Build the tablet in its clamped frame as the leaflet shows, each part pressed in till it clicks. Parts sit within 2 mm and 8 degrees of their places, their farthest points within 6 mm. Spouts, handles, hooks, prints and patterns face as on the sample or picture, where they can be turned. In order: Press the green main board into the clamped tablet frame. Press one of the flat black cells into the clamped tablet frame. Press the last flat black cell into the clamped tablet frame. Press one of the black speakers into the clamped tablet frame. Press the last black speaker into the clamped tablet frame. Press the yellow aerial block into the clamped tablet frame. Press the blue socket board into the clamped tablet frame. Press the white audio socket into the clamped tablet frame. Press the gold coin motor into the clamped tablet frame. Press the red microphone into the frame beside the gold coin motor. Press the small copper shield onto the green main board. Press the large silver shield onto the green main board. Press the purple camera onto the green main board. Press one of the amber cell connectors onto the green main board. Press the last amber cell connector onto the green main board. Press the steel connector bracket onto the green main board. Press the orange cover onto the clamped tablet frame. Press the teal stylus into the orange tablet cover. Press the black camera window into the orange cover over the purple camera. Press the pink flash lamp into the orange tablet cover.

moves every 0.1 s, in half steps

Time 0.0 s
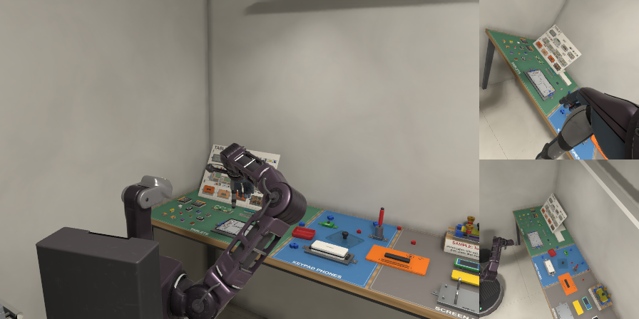C516 R502622547500600500528500596081t513490603i518589604m503590605r489590602l476588586e531592467

R497500500
R497498500
R497492500e500492500
R497484500e500484500
R497476500e502476499
R497468500e502470499
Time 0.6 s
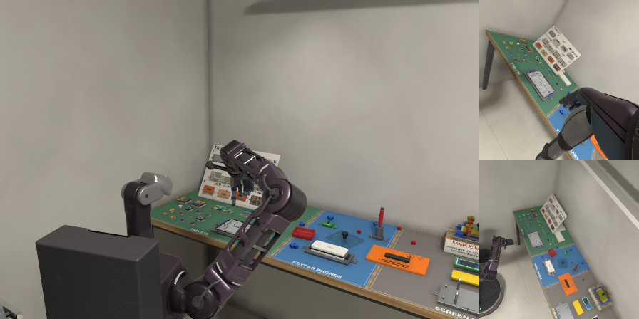C516 R502619547500600500528500596081t513490603i518589604m503590605r489590602l476588586e531589467

R498460501e500462500
R498454501e500458500
R497450500e500456500
R497450500e500456500
R497452500e500458500
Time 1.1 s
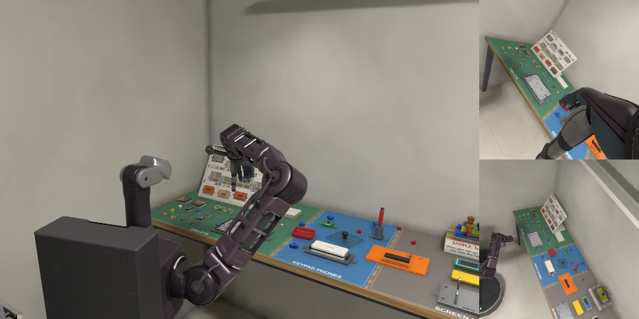C516 R502606547500600500528500596081t513490603i518589604m503590605r489590602l476588586e531578468

R497458500e500460500
R498460501e500460500
R498462501e502460499
R497458500e502460499
R497460500e502460499
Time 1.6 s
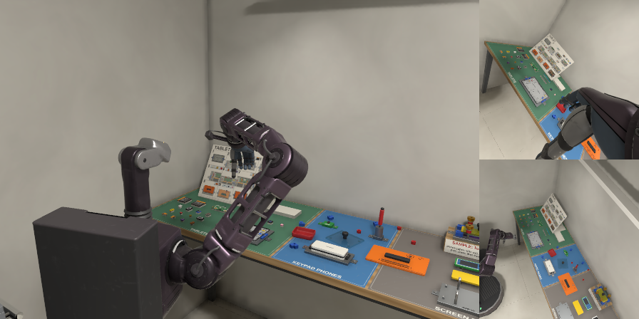C516 R502595547500600500528500596081t513490603i518589604m503590605r489590602l476588586e530567468

R497458500e502460499
R497458500e502460499
R497460500e502460499
R498462501e502460499
R498456501e502458499
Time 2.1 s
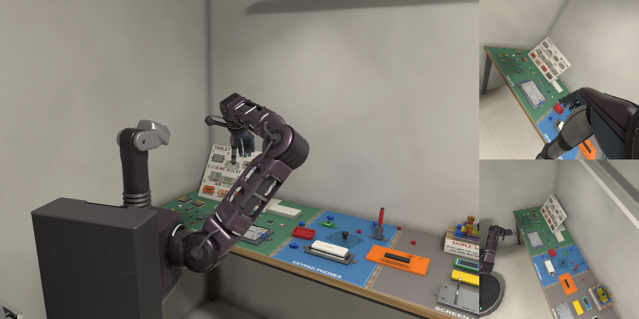C516 R502584547500600500528500596081t513490603i518589604m503590605r489590602l476588586e530556468

R497456500e502458499
R497456500e500458500
R497458500e502460499
R497460500e502460499
R497458500e502458499
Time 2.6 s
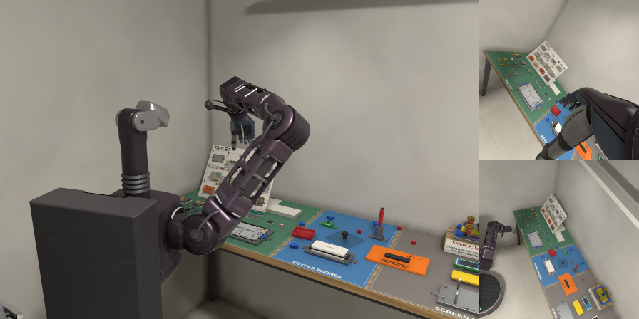C516 R502573547500600500528500596081t513490603i518589604m503590605r489590602l476588586e530545468

R497458500e502458499
R497458500e500460500
R497460500e500462500
R497462500e502462499
R497462500e503460500
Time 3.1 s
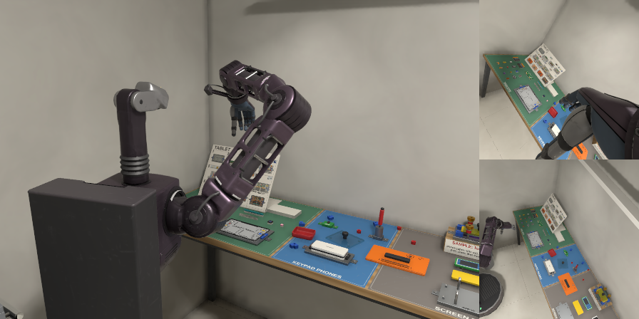C516 R502562547500600500528500596081t513490603i518589604m503590605r489590602l476588586e530534468

R498456501e502458499
R498456501e500458500
R496458501e500458500
R496456501e500458500
R497456500e502458499
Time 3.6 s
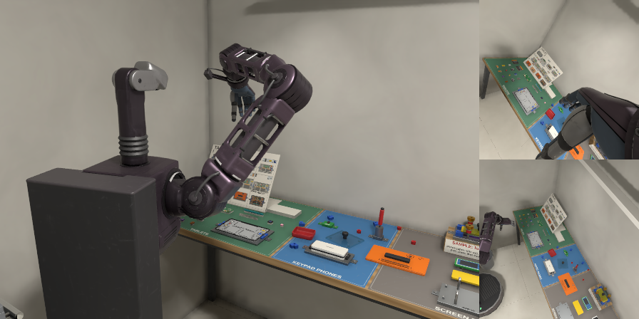C516 R502550547500600500528500596081t513490603i518589604m503590605r489590602l476588586e530522468

R497458500e502458499
R497462500e502460499
R497466500e504462499
R497472500e504464499
R497478500e503474498
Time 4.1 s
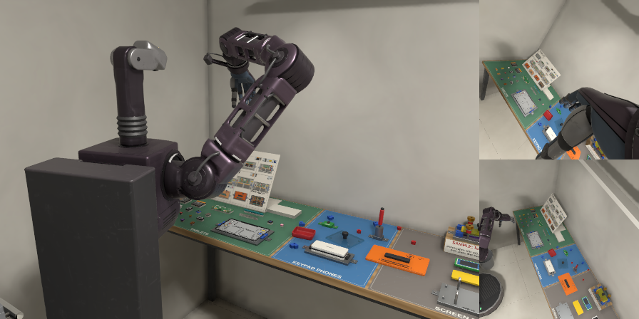C516 R502541547500600500528500596081t513490603i518589604m503590605r489590602l476588586e531512468

R497488500e502488499
hold
hold
hold
B503500500
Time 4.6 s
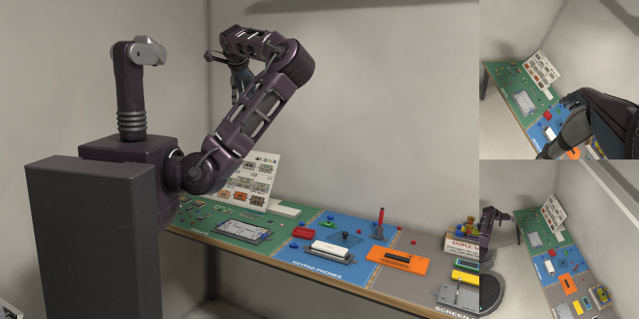C516 R503540547500600500528500596081t513490603i518589604m503590605r489590602l476588586e531510467

B509501501
B517501501
B525502501
B533502502
B540503503
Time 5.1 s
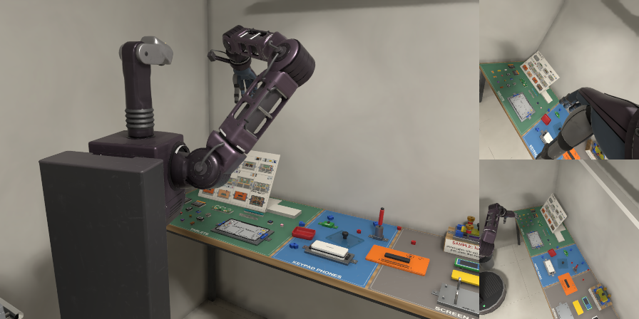C516 R504539559500600500527500596081t513490603i518589604m503590605r489590602l476588586e533510478

B546503503
B552503503
B557503503
B561504503
B564505504
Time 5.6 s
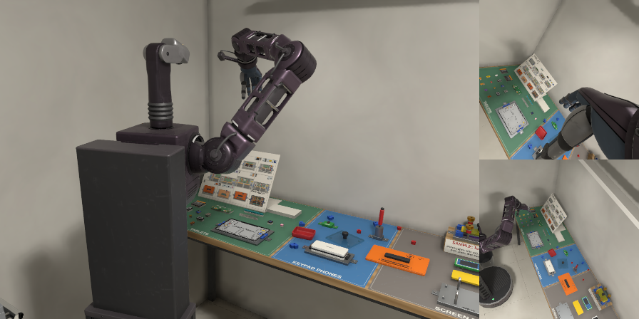C516 R510539589500600500526500597081t513490603i518589604m503590605r489590602l476588586e539510508

B567505504
B567505504
B567504504
B567504504
B565504504
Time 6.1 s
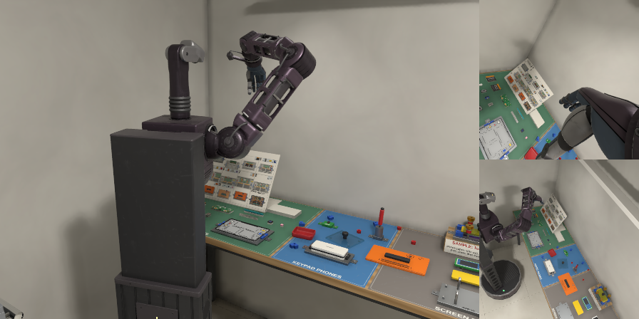C516 R515539627500600500525500597081t513490603i518589604m503590605r489590602l476588586e546510545

B563505504
B559504503
B554504503
B548503503
B543503503
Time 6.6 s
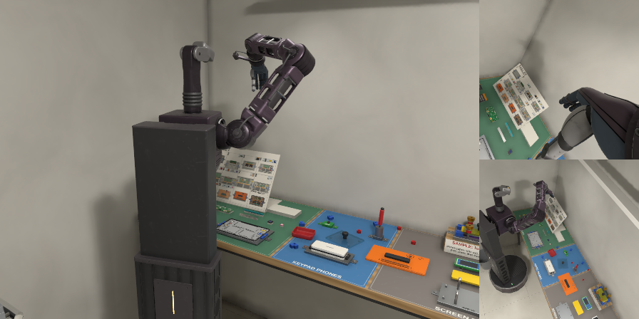C516 R519540658500600500523500597081t513490603i518589604m503590605r489590602l476588586e551510577

B536502502
B528502501
B521501501
B513501501
B506501501
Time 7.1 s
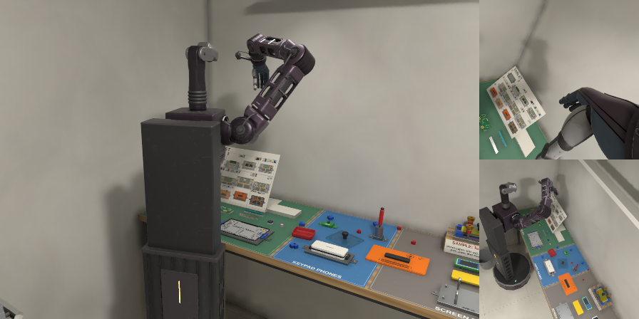C516 R521540670500600500523500597081t513490603i518589604m503590605r489590602l476588586e553510591

B506506500
B514515500
B524525500
B532534500
B538540500
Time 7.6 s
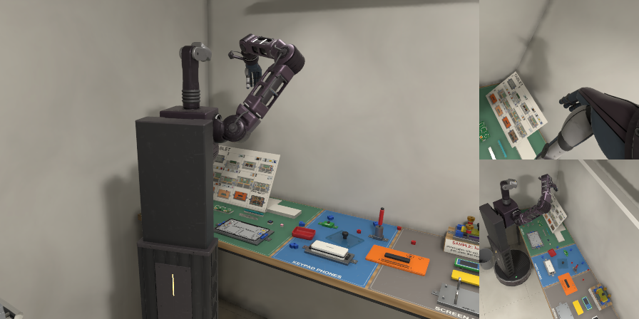C516 R511539683500600500523500597081t513490603i518589604m503590605r489590602l476588586e545510604

B542543500
B542544500
B538540499
B534535500
B527528500
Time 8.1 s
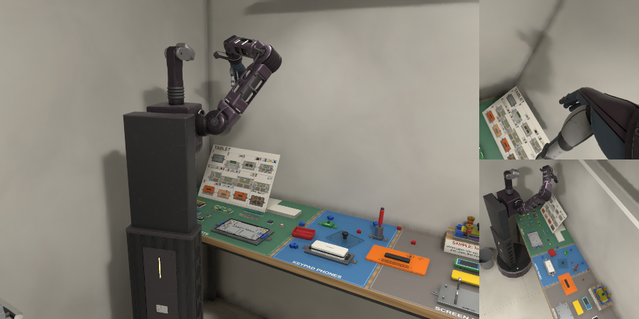C516 R495540709500600500523500597081t513490603i518589604m503590605r489590602l476588586e529510629

B518519500
B508509500
hold
hold
hold
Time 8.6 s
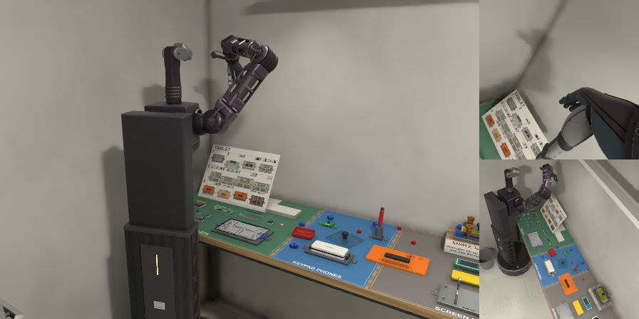C516 R493539711500600500523500597081t513490603i518589604m503590605r489590602l476588586e525510634

hold
hold
hold
hold
hold
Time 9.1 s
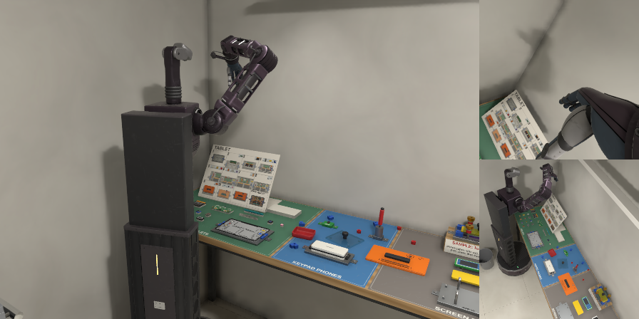C516 R493539713500600500523500597081t513490603i518589604m503590605r489590602l476588586e525510635

hold
Ri499500500m500489500r500496501
Ri497500500m500467492r500476499l501487505
Ri496500500m501453473r501450481l504461502
Ri496500500m502462461r502452459l506448481
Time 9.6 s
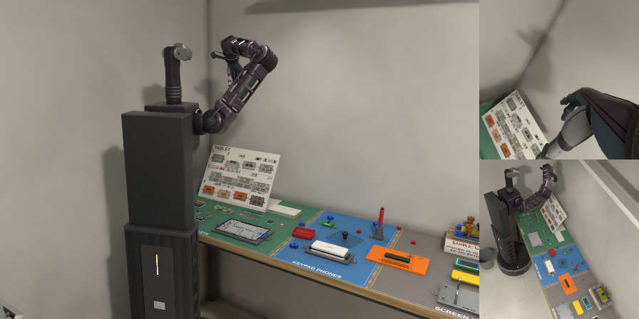C516 R493539713500600500523500597066t513490603i514589604m504546587r490548592l479559591e525510635

Rm502482468r502473457l504462461
Rr501494474l502486467
Rl500499482
Rm500500498l501500496
R496504501t500507501i500492500r500500499l501500497
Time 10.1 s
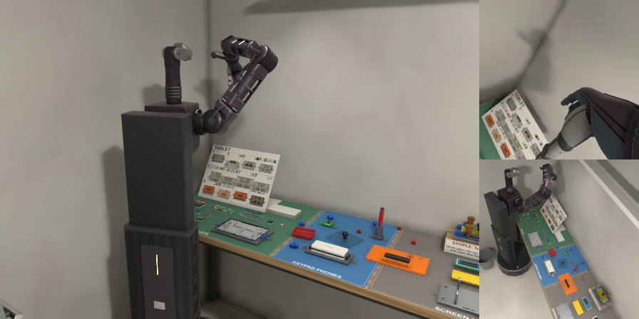C516 R493539713500600500523500597061t513490603i513588604m505537563r491534557l482532552e525510635

R495518504t500511498i500484492r500500499
R493536508500502500500t500512494i500485488
R492560516500504500500t500511488i500496494e515518524
R487586520500506500500t500504494i500499496e517524532
R487610520500506500500t500504497i500498499e523532540
